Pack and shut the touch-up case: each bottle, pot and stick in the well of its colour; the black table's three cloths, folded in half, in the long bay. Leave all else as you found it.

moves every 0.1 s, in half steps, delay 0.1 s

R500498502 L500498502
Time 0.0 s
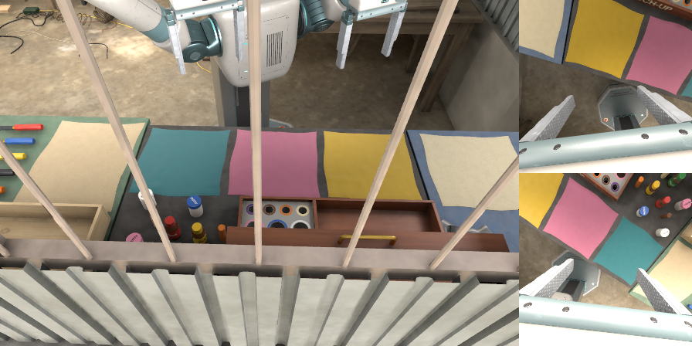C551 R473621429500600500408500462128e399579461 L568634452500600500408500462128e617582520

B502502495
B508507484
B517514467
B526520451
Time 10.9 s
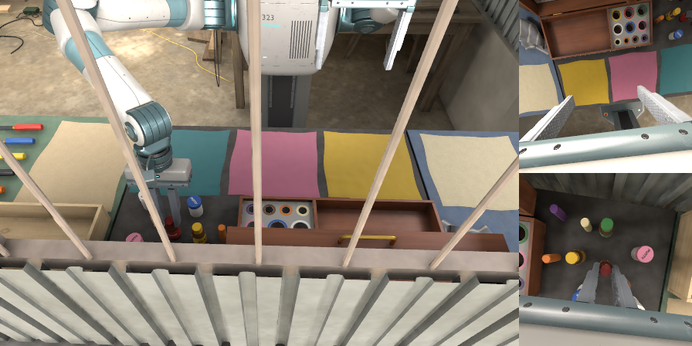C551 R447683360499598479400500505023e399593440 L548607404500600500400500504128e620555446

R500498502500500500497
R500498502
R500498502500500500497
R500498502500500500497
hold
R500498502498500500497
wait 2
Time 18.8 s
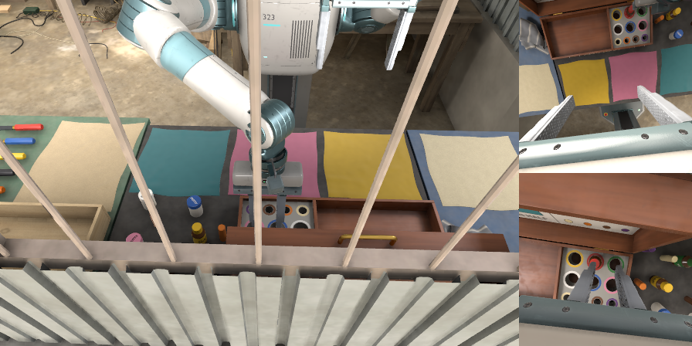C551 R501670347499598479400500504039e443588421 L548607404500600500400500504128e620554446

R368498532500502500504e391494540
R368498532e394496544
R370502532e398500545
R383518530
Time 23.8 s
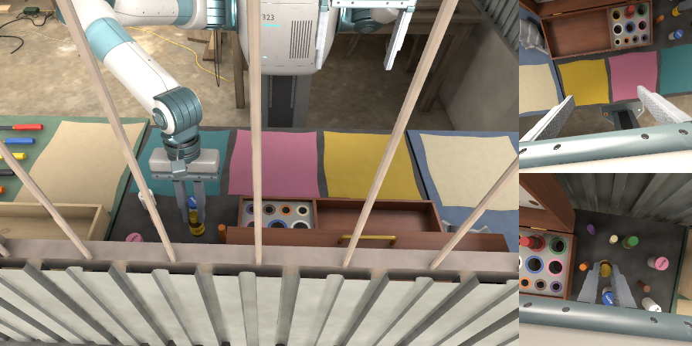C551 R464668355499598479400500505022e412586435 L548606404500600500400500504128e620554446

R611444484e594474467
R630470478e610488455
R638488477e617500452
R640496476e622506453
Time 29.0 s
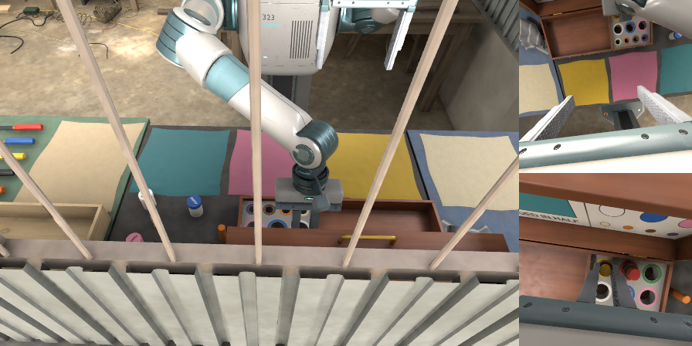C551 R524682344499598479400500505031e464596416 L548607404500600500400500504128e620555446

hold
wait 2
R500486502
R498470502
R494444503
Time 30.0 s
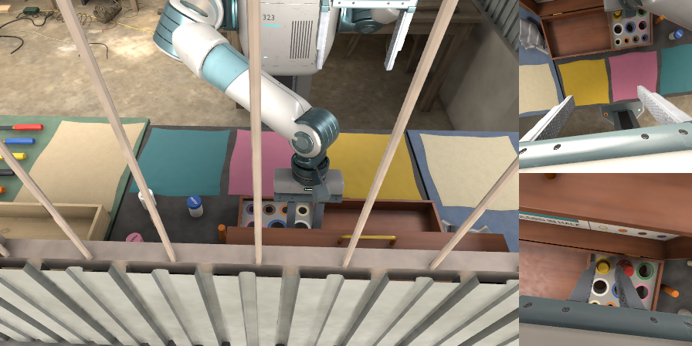C551 R522673344499598479400500505038e462592417 L548607404500600500400500504128e620554446

R359486506500500500503e388484519
R355494506e386492521
R352496505e387498525
R354498504e391504526
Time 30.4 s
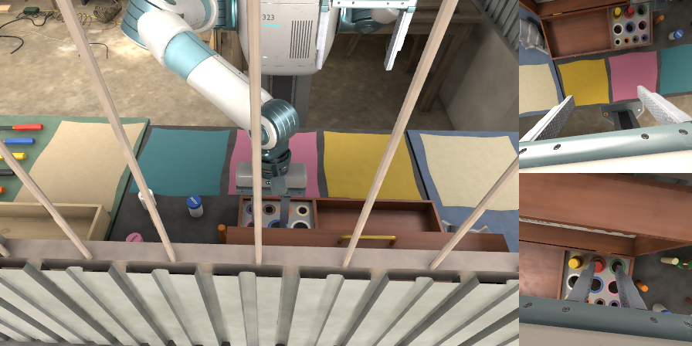C551 R502670345499598479400500505041e446588421 L548607404500600500400500504128e620554446

R354498502500500500503e397506527
R355498498e403512528
R354498490e413516526
R356498482e425524522
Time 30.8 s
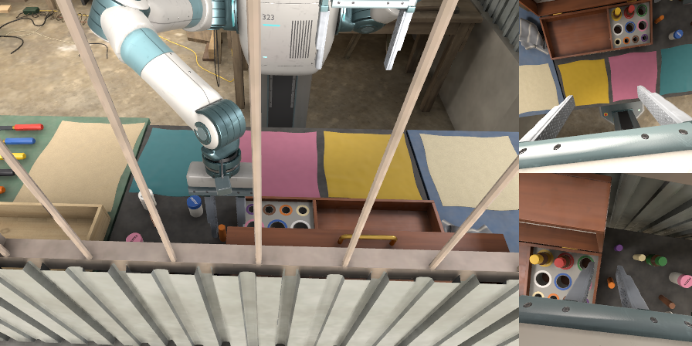C551 R480670345499598479400500505044e429588425 L548606404500600500400500504128e620554446

R359502473e438528515
R368516469
R384532468
R419552478
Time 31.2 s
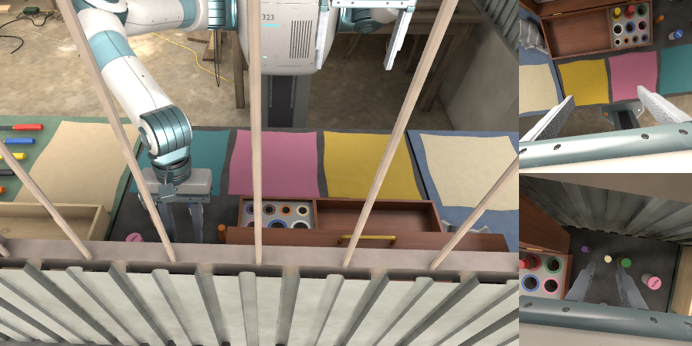C551 R458670341500598479400501504044e417591429 L548606404500600500400500504128e620554446

R455566488
R483560495
R496548501
R500528502
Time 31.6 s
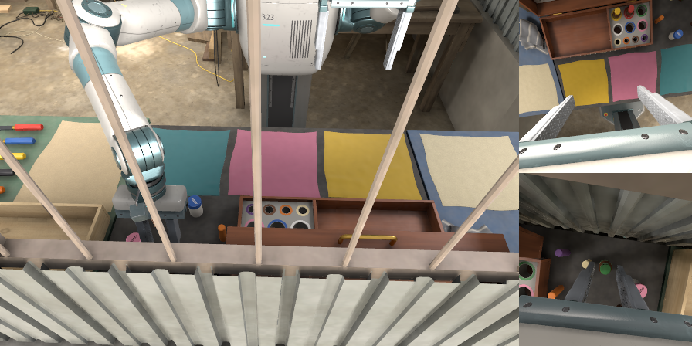C551 R448679338500598479400500505044e413598429 L548607404500600500400500504128e620554446

hold
hold
hold
hold
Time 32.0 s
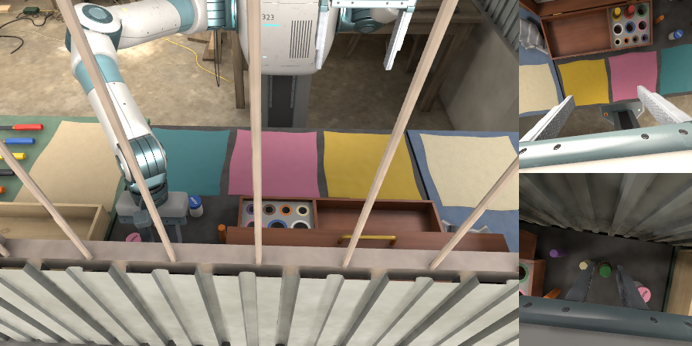C551 R448683338499598479400500505044e413599428 L548607404500600500400500504128e620554446

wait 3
R502496502
hold
hold
R502498502500500500497
hold
R502498502500500500497
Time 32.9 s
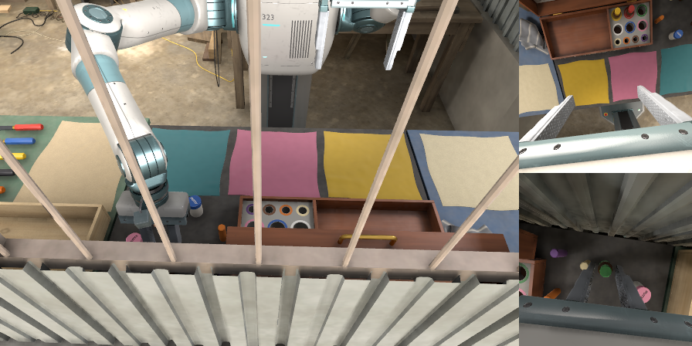C551 R448683338499598479400500505041e413599428 L548607404500600500400500504128e620554446

hold
R500498502500500500497
hold
R500498502500500500497
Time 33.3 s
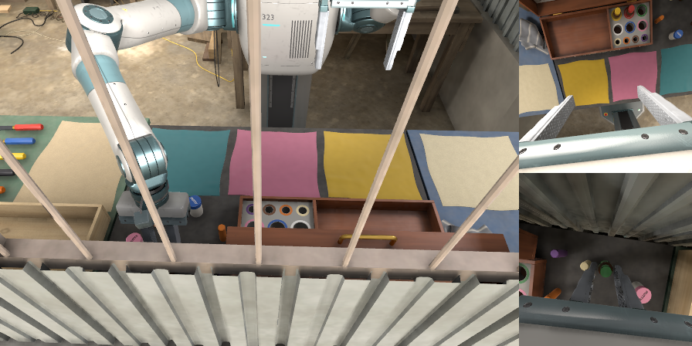C551 R448683338499598479400500505035e413599428 L548607404500600500400500504128e620554446

hold
R500498502500500500497
hold
R501498504500500500497
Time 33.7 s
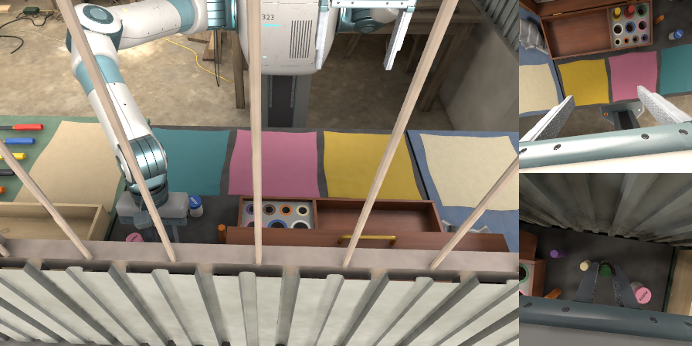C551 R448683338499598479400500505029e413600428 L548607404500600500400500504128e620554446

hold
R501496504500500500497
R500496502
R500496502500500500497
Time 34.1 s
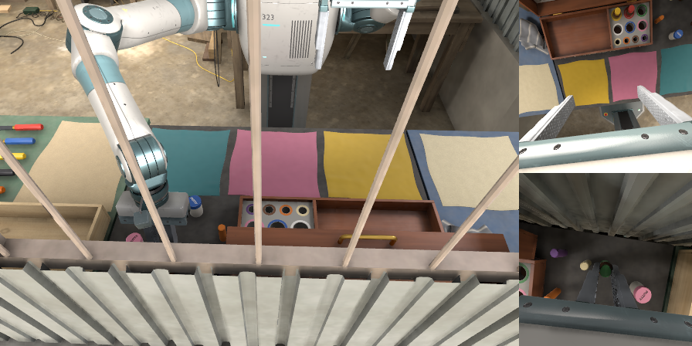C551 R448683338499598479400500505023e413600428 L548607404500600500400500504128e620554446

hold
R500498502500500500497
R500498502500500500497
R500498502498500500497
hold
R502498502500500500497
hold
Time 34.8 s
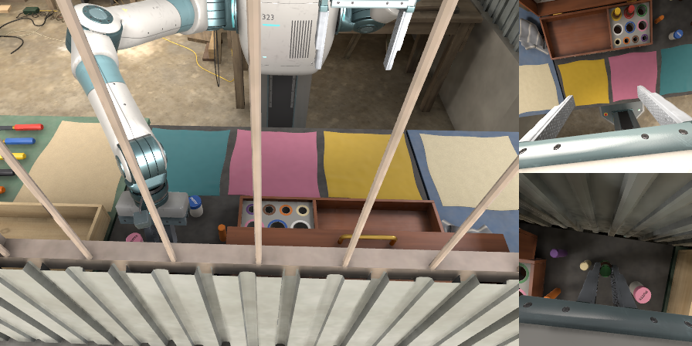C551 R448683338499598479400500505022e413600428 L548607404500600500400500504128e620554446

hold
hold
hold
R501486504
R501472504
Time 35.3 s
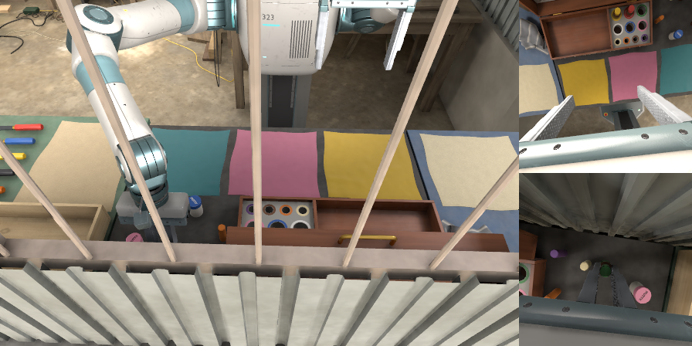C551 R448683338499598479400500505022e413600428 L548607404500600500400500504128e620554446

R501446504
R503424504e513466506
R517402505
R536394508
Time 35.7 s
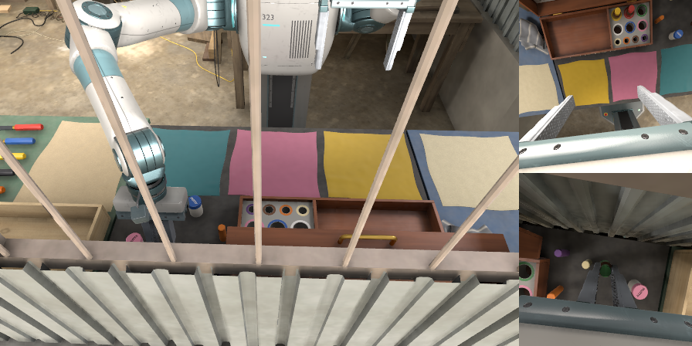C551 R448677338499598479400500505022e413597429 L548607404500600500400500504128e620554446

R572414513
R601444518
R624474524
R635488524e575476478
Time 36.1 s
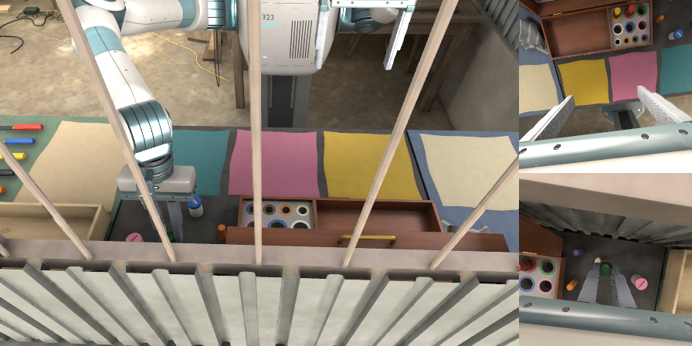C551 R457664339499598479400500505022e418590429 L548606404500600500400500504128e620554446

R637494526
R637498526
R635506524
R626518524498498500500
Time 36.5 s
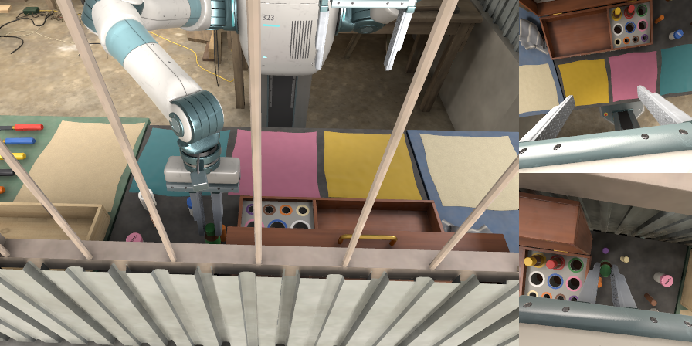C551 R477663343499598479400500505022e429586426 L548607404500600500400500504128e620554446

R599536518
R568552514
R536554510500500500500
R515544505e518520487
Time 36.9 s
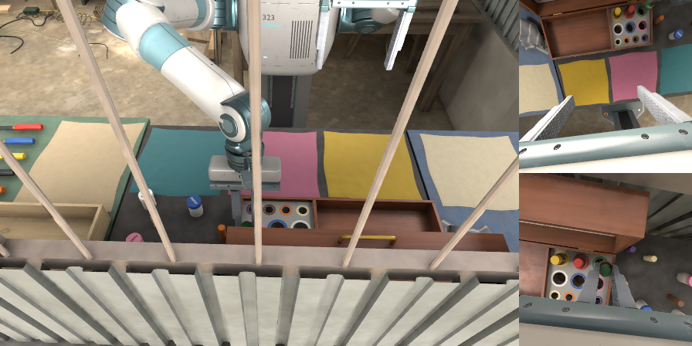C551 R494667345499598479400499504022e439586423 L548607404500600500400500504128e620554446

R505526503
hold
hold
hold
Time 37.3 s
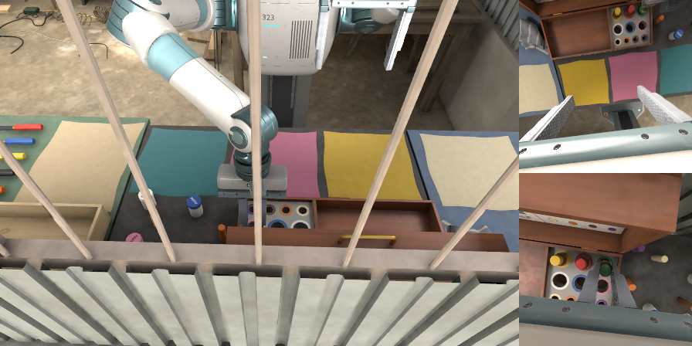C551 R496673346499598479400499504022e441588422 L548607404500600500400500504128e620554446

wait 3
R498498502
hold
hold
R498500500
R500502500
R500504500
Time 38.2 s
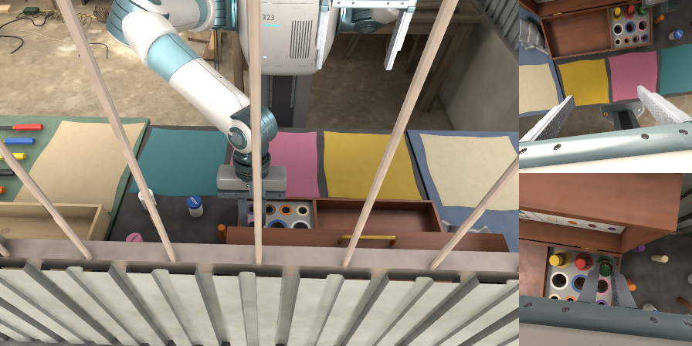C551 R496673346499598479400500504022e441588422 L548607404500600500400500504128e620554446

R500506500
R500508500
R498510502
R498512502
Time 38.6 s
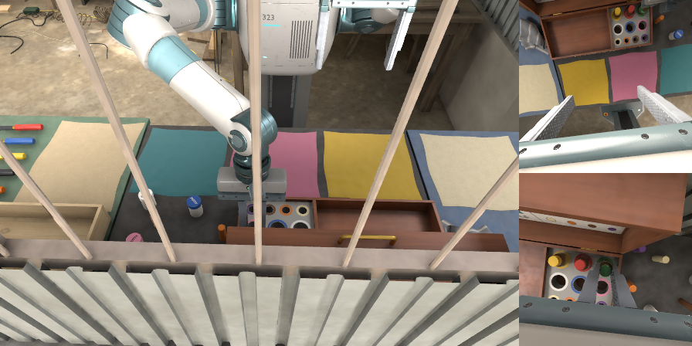C551 R496675345499598479400500504022e441589421 L548607404500600500400500504128e620554446

R498512502
R498510502
R500510502
R500510502
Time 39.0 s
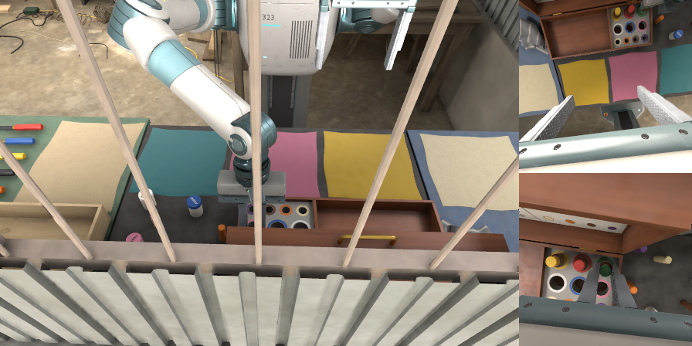C551 R496677345499598479400500504022e441590421 L548607404500600500400500504128e620554446

R500512502
R500512502
R500512502
R500512502
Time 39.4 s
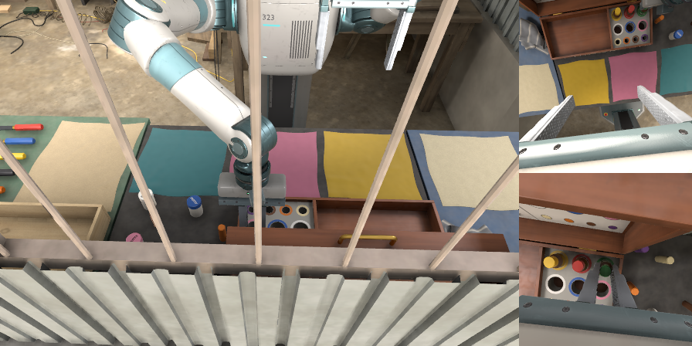C551 R496679345499598479400499504022e441591420 L548607404500600500400500504128e620554446

R498512502
R499512504
R498512502
hold
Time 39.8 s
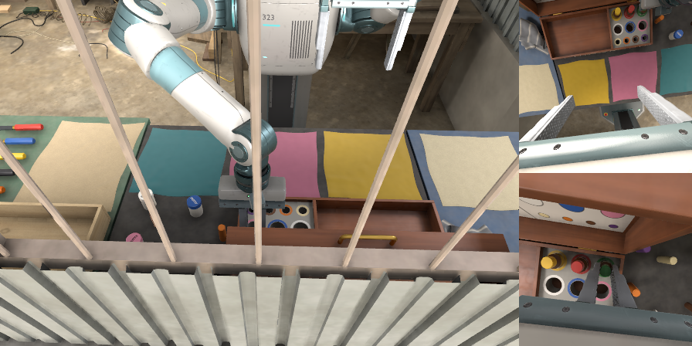C551 R496681345499598479400500504022e441592420 L548607404500600500400500504128e620554446

R500504502
hold
hold
R500504502500500500514
hold
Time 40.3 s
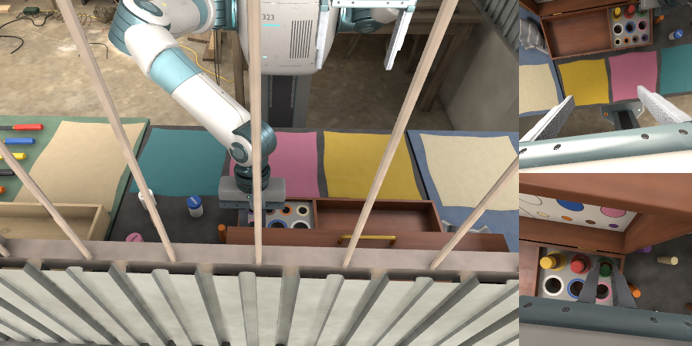C551 R496682345499598479400500504022e441593420 L548606404500600500400500504128e620554446

R498502502
hold
hold
hold
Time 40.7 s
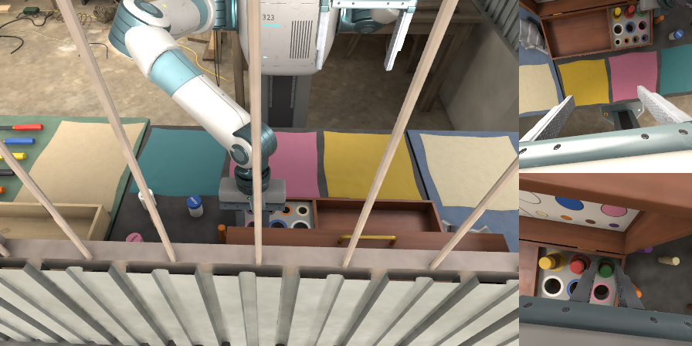C551 R496682345499598479400500504036e441593420 L548607404500600500400500504128e620554446

hold
hold
R500486502
R498472502
R487450508
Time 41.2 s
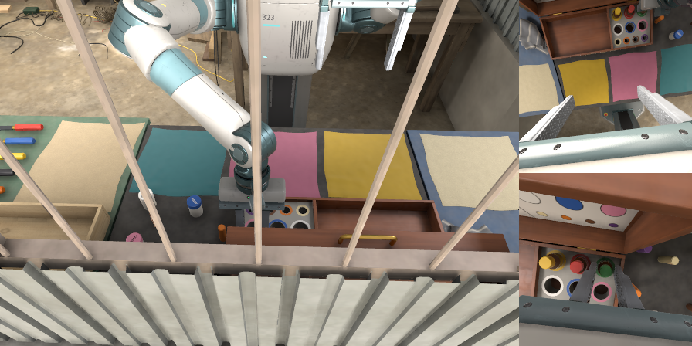C551 R496682345499598479400500504036e440593420 L548607404500600500400500504128e620554446

R471436518500500500503
R439444536e443464531
R410464551500500500504e414466542
R386484564e392472552
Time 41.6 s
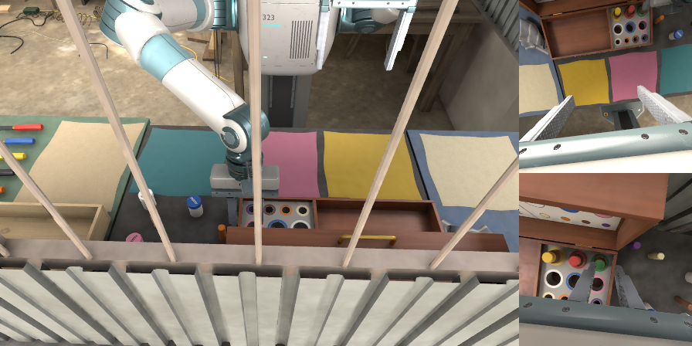C551 R491673348499598479400499504042e437588422 L548607404500600500400500504128e620554446

R376494569500500500503e383482558
R373498572e381488562
R373498574502500500503e382496566
R373498574e378512569
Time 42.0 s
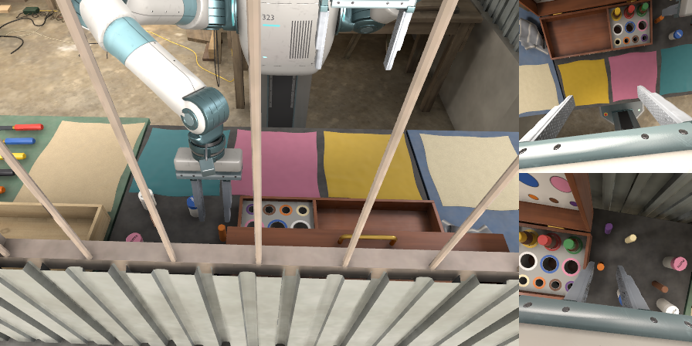C551 R472672358499598478400500504048e419584431 L548607404500600500400500504128e620555446

R371498574502500500503e375530572
R373498572
R373498572
R373498572
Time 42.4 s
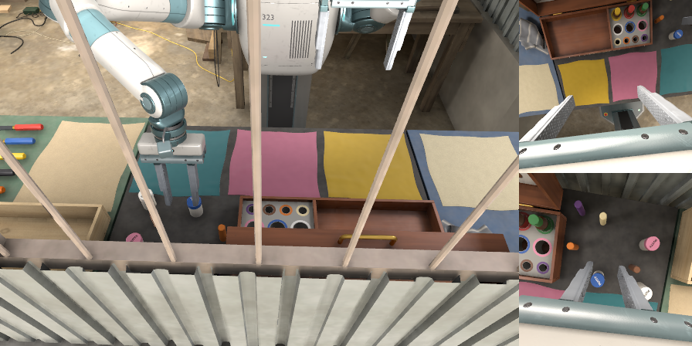C551 R453672369499598479400500504051e400586443 L548607404500600500400500504128e620554446

R375502572502502502505e396548588
R384518566
R401538557
R432558539
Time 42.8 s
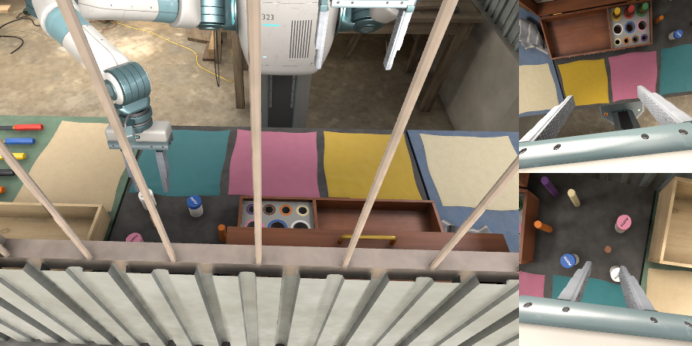C551 R434674379499598479400500505056e383592457 L548606404500600500400500504128e620555446

R464570523500500500500
R488564510
R499550506
R500528502
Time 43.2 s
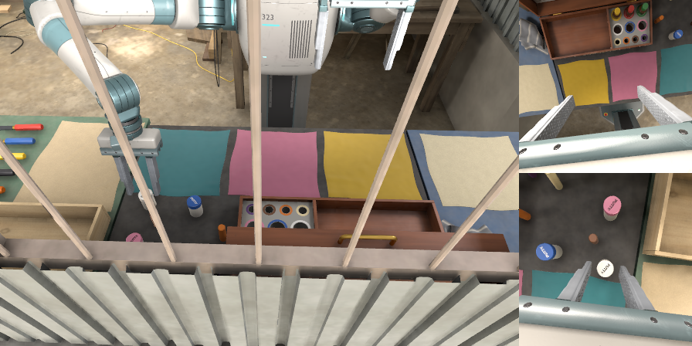C551 R427684383499598479400500505056e376600463 L548607404500600500400500504128e620555446

hold
hold
hold
hold
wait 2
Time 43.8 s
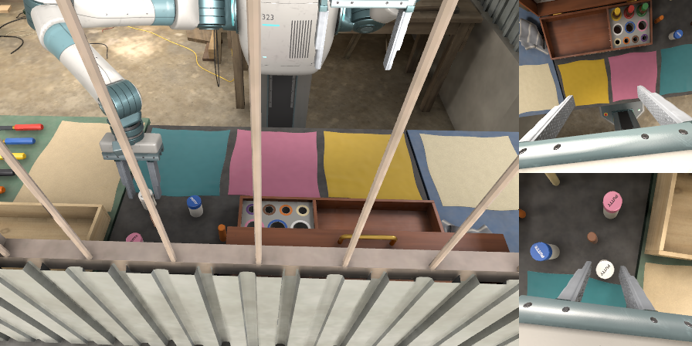C551 R427687383499598479400500505056e376602462 L548606404500600500400500504128e620554446

R504498501
hold
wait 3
R503496504500500500497
hold
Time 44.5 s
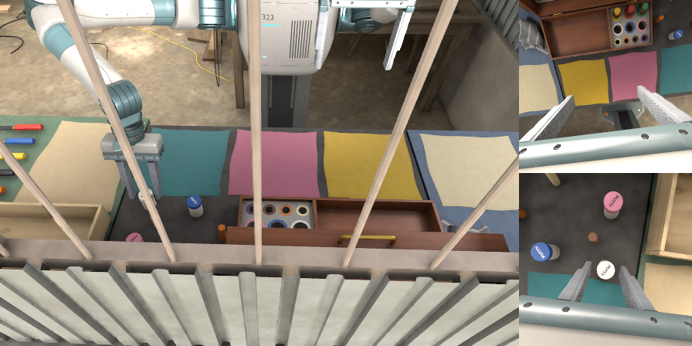C551 R427687383499598479400500505056e376602462 L548606404500600500400500504128e620554446

R502496502500500500497
R502498502500500500497
R502498502500500500497
R502498502500500500497
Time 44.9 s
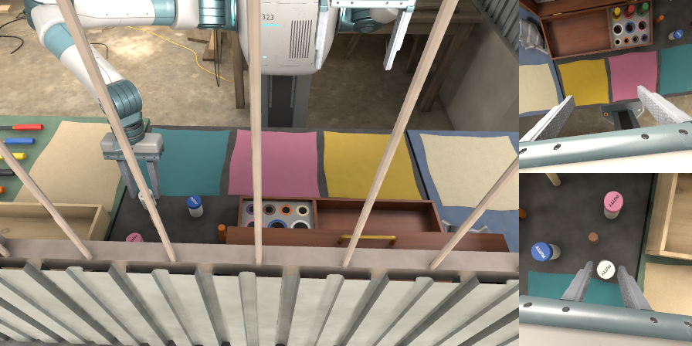C551 R427686383499598479400500505050e376602462 L548606404500600500400500504128e620554446

R502498502500500500497
R502498502500500502497
R500498502500500502497
R500496502500500500497
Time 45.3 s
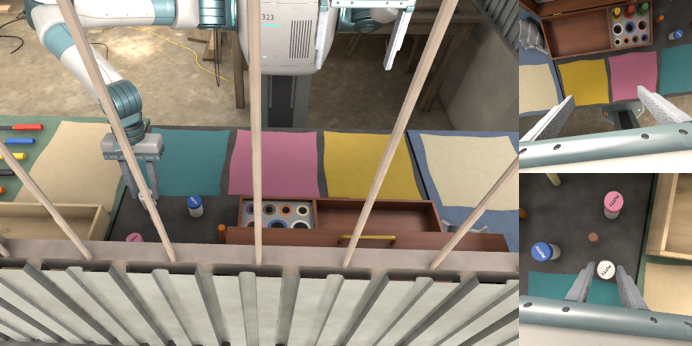C551 R427687383499598479400500505044e376602462 L548606404500600500400500504128e620554446

R500496502500500500497
R502496502498500500497
R502498502498500500497
R502498502500500500497
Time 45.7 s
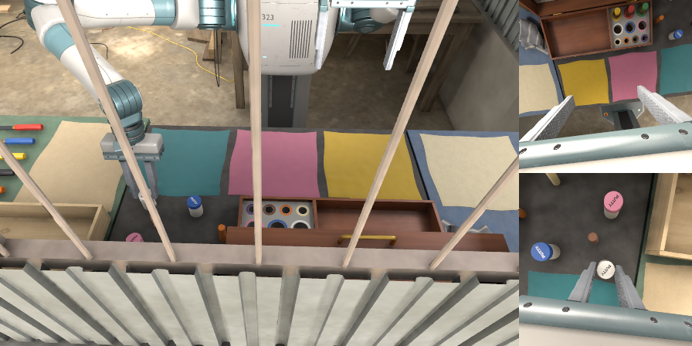C551 R427686383499598480400500505038e376602462 L548606404500600500400500504128e620554446

R502498502500500500497
R502498502500500500497
hold
R502498502500500500497
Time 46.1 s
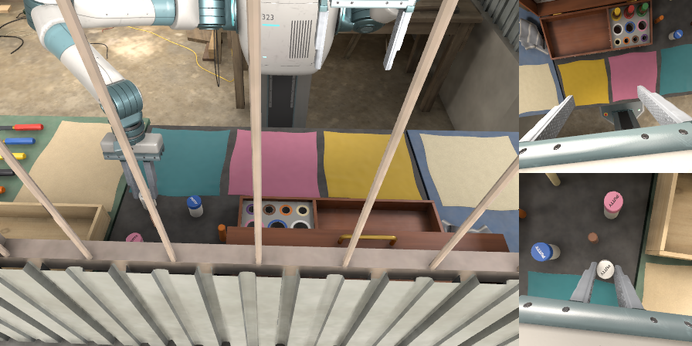C551 R427686383499598479400500505035e376602462 L548606404500600500400500504128e620554446

hold
R502498502500500500497
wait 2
R502488502
R502474502
R502450502e505476505
R504426501
